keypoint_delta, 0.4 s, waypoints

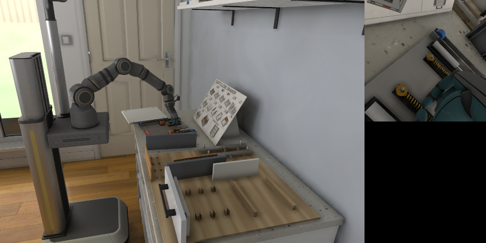R -40 617 1485, -6 97 26, 41 26 -88, 0, tips 15 31 90, 15 47 91, 5 37 54. Base. Camera 627, 1 37 93, 100 -2 0

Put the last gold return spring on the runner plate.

R500499501499499503502502495t500497500i500503500m500500501 B500500500
